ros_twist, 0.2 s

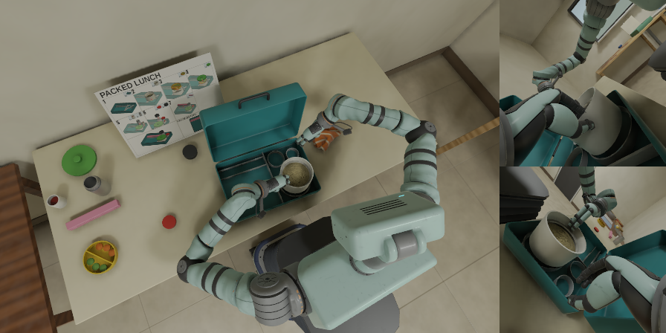R 483 -151 887, 0 0 -100, 0 100 0, 24, tips 13 21 105, 17 57 106, 3 58 105. L 374 3 876, 0 -50 -87, -9 86 -50, 0, tips 16 -34 104, 18 -45 105, 4 -43 105. Base. Camera 227 273 1823, 27 -18 -95, -44 -89 5

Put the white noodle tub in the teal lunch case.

right_twist: {linear: {x: 0.000, y: 0.000, z: 0.000}, angular: {x: 0.00, y: 0.00, z: 0.00}}
right_gripper: {position: 0.024}
right_thumb: {thumb_x: 0.000, thumb_y: 0.000, thumb_z: 0.000}
right_index: {index_x: 0.000, index_y: 0.000, index_z: 0.000}
right_middle: {middle_x: 0.000, middle_y: 0.000, middle_z: 0.000}
left_twist: {linear: {x: 0.000, y: 0.000, z: 0.000}, angular: {x: 0.00, y: 0.00, z: 0.00}}
left_gripper: {position: 0.000}
left_thumb: {thumb_x: 0.000, thumb_y: 0.000, thumb_z: 0.000}
left_index: {index_x: 0.000, index_y: 0.000, index_z: 0.000}
left_middle: {middle_x: 0.001, middle_y: 0.007, middle_z: -0.004}
cmd_vel: {linear: {x: 0.000, y: 0.000}, angular: {z: 0.00}}
